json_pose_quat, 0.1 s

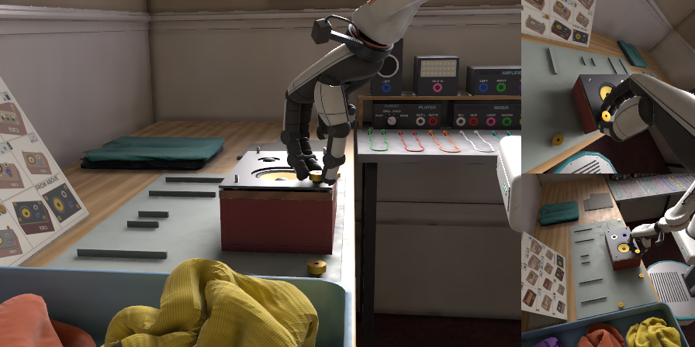R 448 95 137, -1 0 -100, 78 -63 0, 23, tips 21 44 176, 34 89 177, 9 89 177, -14 57 93, -30 56 84. Base. Camera 257 999 347, 29 -93 -23, -96 -29 -2
{"arm": {"position": [0.448, 0.095, 0.137], "rotation": [0.000, 0.903, 0.430, -0.003], "gripper": 0.023, "thumb": [0.021, 0.044, 0.176], "index": [0.034, 0.089, 0.177], "middle": [0.009, 0.089, 0.177], "ring": [-0.014, 0.057, 0.093], "little": [-0.030, 0.056, 0.084]}, "base": [0.000, 0.000, 0.000]}

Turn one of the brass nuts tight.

{"arm": {"rotation": [0.001, 0.909, 0.418, -0.003], "gripper": 0.017, "thumb": [0.021, 0.048, 0.176], "index": [0.034, 0.086, 0.177], "middle": [0.009, 0.085, 0.177], "ring": [-0.014, 0.057, 0.094]}}
